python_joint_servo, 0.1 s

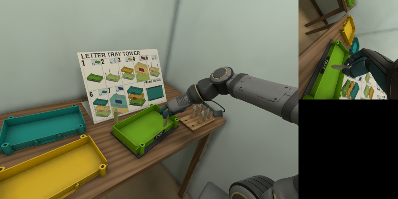R joints 30 -27 3 127 45 59 -115, 384 -43 130, 44 -24 -87, 48 88 -1, 8, tips 12 30 104, 18 52 105, 3 51 104. Torso joints 327. Camera 172 360 450, 52 -68 -51, -75 -66 12
arm.servo_j([0.523, -0.476, 0.056, 2.210, 0.789, 1.026, -2.014])
arm.gripper.move(0.008)
arm.move_thumb(0.012, 0.030, 0.104)
arm.move_index(0.018, 0.052, 0.105)
arm.move_middle(0.003, 0.051, 0.104)
torso.move(0.327)

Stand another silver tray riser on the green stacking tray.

arm.servo_j([0.461, -0.464, 0.161, 2.187, 0.839, 1.078, -2.026])
arm.gripper.move(0.000)
arm.move_thumb(0.012, 0.038, 0.102)
arm.move_index(0.018, 0.049, 0.104)
arm.move_middle(0.003, 0.047, 0.102)
